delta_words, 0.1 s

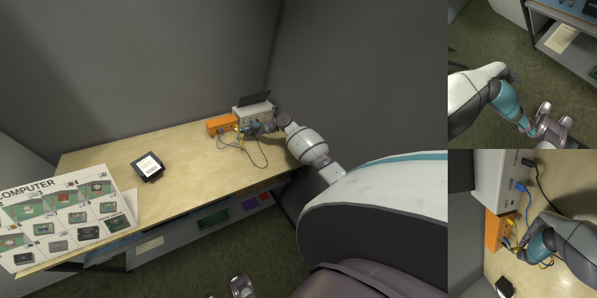R 104 615 678, -99 3 -11, -2 89 45, 0, tips 21 43 153, 24 71 155, 9 55 80. L -233 845 -151, 47 88 7, 88 -47 6, 119, tips 21 14 152, 30 -130 154, 6 -130 154. Base. Head -31 49. Camera 1496, 0 76 66, 100 0 0

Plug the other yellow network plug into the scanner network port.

R right 13 away 14 tipnear 7 cw 7 tipleft 1t501507498i501494498m500501499 Lt500500500i500500500m500500500 B500500500
